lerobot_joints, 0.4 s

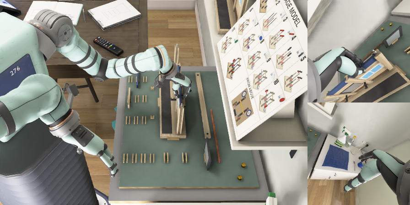R joints 120 55 -88 117 -124 91 -117, 430 -55 454, 0 0 -100, 100 0 0, 81, tips 13 -10 103, 18 89 104, 3 90 105. L joints 6 25 20 118 52 -118 66, 398 443 186, -2 -4 -100, -82 -57 4, 6, tips 13 -29 105, 19 -47 106, 4 -48 105. Torso joints 340. Base. Camera 746 -316 1106, -34 56 -76, 85 53 0
{"right_j1.pos": 120.4, "right_j2.pos": 54.6, "right_j3.pos": -88.4, "right_j4.pos": 117.2, "right_j5.pos": -124.2, "right_j6.pos": 91.4, "right_j7.pos": -116.6, "right_grip.pos": 100, "right_thumb_x.pos": 12.6, "right_thumb_y.pos": -10.3, "right_thumb_z.pos": 103.3, "right_index_x.pos": 17.8, "right_index_y.pos": 89.0, "right_index_z.pos": 104.3, "right_middle_x.pos": 3.4, "right_middle_y.pos": 89.6, "right_middle_z.pos": 105.3, "left_j1.pos": 5.8, "left_j2.pos": 25.4, "left_j3.pos": 20.1, "left_j4.pos": 118.4, "left_j5.pos": 52.0, "left_j6.pos": -117.9, "left_j7.pos": 65.7, "left_grip.pos": 7, "left_thumb_x.pos": 13.0, "left_thumb_y.pos": -28.8, "left_thumb_z.pos": 104.6, "left_index_x.pos": 18.5, "left_index_y.pos": -46.8, "left_index_z.pos": 106.2, "left_middle_x.pos": 4.0, "left_middle_y.pos": -47.8, "left_middle_z.pos": 105.5, "t1.pos": 339.6, "forward.pos": 0.0, "left.pos": 0.0, "turn_left.pos": 0.0}

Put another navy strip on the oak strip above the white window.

{"right_j1.pos": 120.4, "right_j2.pos": 54.6, "right_j3.pos": -88.4, "right_j4.pos": 117.2, "right_j5.pos": -124.2, "right_j6.pos": 91.4, "right_j7.pos": -116.6, "right_grip.pos": 100, "right_thumb_x.pos": 12.6, "right_thumb_y.pos": -10.3, "right_thumb_z.pos": 103.3, "right_index_x.pos": 17.8, "right_index_y.pos": 89.0, "right_index_z.pos": 104.3, "right_middle_x.pos": 3.4, "right_middle_y.pos": 89.6, "right_middle_z.pos": 105.3, "left_j1.pos": 7.9, "left_j2.pos": 25.5, "left_j3.pos": 21.4, "left_j4.pos": 119.5, "left_j5.pos": 54.9, "left_j6.pos": -123.0, "left_j7.pos": 67.6, "left_grip.pos": 28, "left_thumb_x.pos": 13.0, "left_thumb_y.pos": -21.7, "left_thumb_z.pos": 104.5, "left_index_x.pos": 18.5, "left_index_y.pos": -57.6, "left_index_z.pos": 105.6, "left_middle_x.pos": 4.0, "left_middle_y.pos": -56.9, "left_middle_z.pos": 105.3, "t1.pos": 339.6, "forward.pos": 0.1, "left.pos": -0.1, "turn_left.pos": 0.0}
